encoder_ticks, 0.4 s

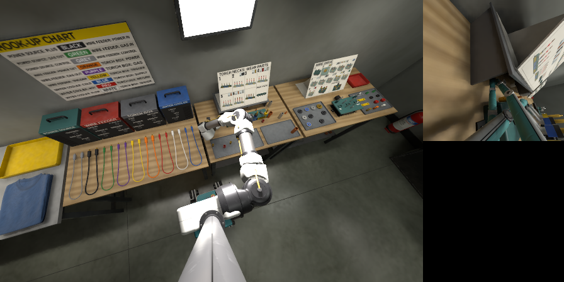R joints 86 18 -135 77 -150 88 16, 697 -342 30, 64 -71 -30, -52 -69 51, 48, tips 0 79 173, -2 9 213, 0 -3 213. Torso joints 403. Base. Camera 47 -24 1085, 38 -12 -92, -30 -95 0
3025,2256,507,2923,336,3045,2234,48,0,79,173,-2,9,213,0,-3,213,403,0,0,2048

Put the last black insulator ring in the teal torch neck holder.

3004,2246,493,2868,294,3019,2240,45,0,79,173,-3,6,213,0,-1,212,403,0,0,2048
